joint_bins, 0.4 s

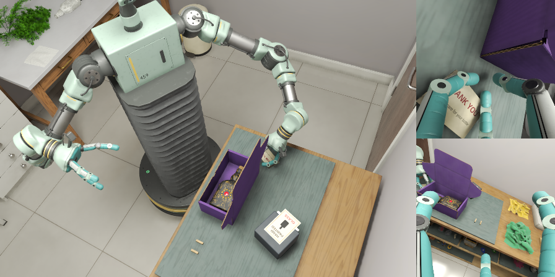R joints 14 53 33 130 -115 96 -115, 431 -329 415, 71 60 -37, 59 -79 -15, 142, tips 0 -82 147, 71 41 147, -71 41 147. L joints 52 47 -72 72 -85 73 -107, 507 223 33, -1 -69 -72, -1 -72 69, 25, tips 0 21 147, 18 -10 146, -18 -10 146. Torso joints 436. Base. Camera 1070 -226 1314, -51 21 -83, 52 85 -10

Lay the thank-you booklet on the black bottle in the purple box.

128 128 128 128 128 128 128 255 128 128 128 128 128 128 128 128 128 126 148 121 158 112 84 207 46 128 128 128 128 128 128 128 128 128 129 128 128 128
